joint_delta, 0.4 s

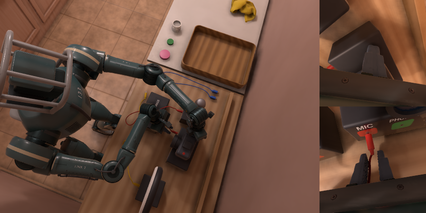R joints 78 -7 -90 79 -137 89 91, 510 118 46, 58 -4 -82, -8 -100 -1, 19. L joints 77 16 -60 55 -112 89 76, 642 114 89, 18 -19 -96, 66 -70 26, 0. Torso joints 308. Base. Camera 495 -166 1171, -6 32 -94, 94 34 5

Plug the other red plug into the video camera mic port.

R500499500497500498499481 L495498497496499499497500 B500500500
